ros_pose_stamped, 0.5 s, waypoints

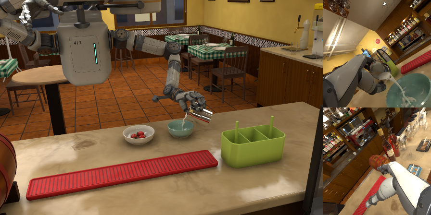R 457 -122 500, 72 50 -48, 47 -86 -19, 96, tips 15 -12 123, 21 106 124, 4 106 125, -13 107 122, -28 104 102. L 547 405 99, 78 21 -58, -58 -11 -81, 59, tips 17 -10 125, 21 -84 125, 4 -86 126, -12 -83 121, -27 -77 110. Camera 1588 -3 559, -90 23 -36, 26 97 -3
right_pose: {position: {x: 0.4574, y: -0.1222, z: 0.4996}, orientation: {x: -0.844, y: -0.165, z: -0.467, w: 0.205}}
right_gripper: {position: 0.0960}
right_thumb: {thumb_x: 0.0149, thumb_y: -0.0120, thumb_z: 0.1231}
right_index: {index_x: 0.0211, index_y: 0.1056, index_z: 0.1242}
right_middle: {middle_x: 0.0039, middle_y: 0.1063, middle_z: 0.1253}
right_ring: {ring_x: -0.0126, ring_y: 0.1067, ring_z: 0.1216}
right_little: {little_x: -0.0281, little_y: 0.1043, little_z: 0.1022}
left_pose: {position: {x: 0.5467, y: 0.4048, z: 0.0989}, orientation: {x: -0.694, y: 0.558, z: -0.268, w: 0.368}}
left_gripper: {position: 0.0592}
left_thumb: {thumb_x: 0.0171, thumb_y: -0.0104, thumb_z: 0.1246}
left_index: {index_x: 0.0207, index_y: -0.0836, index_z: 0.1253}
left_middle: {middle_x: 0.0037, middle_y: -0.0856, middle_z: 0.1256}
left_ring: {ring_x: -0.0125, ring_y: -0.0826, ring_z: 0.1213}
left_little: {little_x: -0.0273, little_y: -0.0770, little_z: 0.1095}

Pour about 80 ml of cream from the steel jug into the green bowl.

right_pose: {position: {x: 0.4571, y: -0.1225, z: 0.4997}, orientation: {x: -0.844, y: -0.165, z: -0.467, w: 0.205}}
left_pose: {position: {x: 0.5451, y: 0.4022, z: 0.1001}, orientation: {x: -0.666, y: 0.564, z: -0.252, w: 0.417}}
left_gripper: {position: 0.0447}
left_thumb: {thumb_x: 0.0187, thumb_y: -0.0544, thumb_z: 0.1115}
left_index: {index_x: 0.0202, index_y: -0.0576, index_z: 0.1212}
left_middle: {middle_x: 0.0042, middle_y: -0.0701, middle_z: 0.1226}
left_ring: {ring_x: -0.0117, ring_y: -0.0786, ring_z: 0.1207}
left_little: {little_x: -0.0273, little_y: -0.0768, little_z: 0.1095}
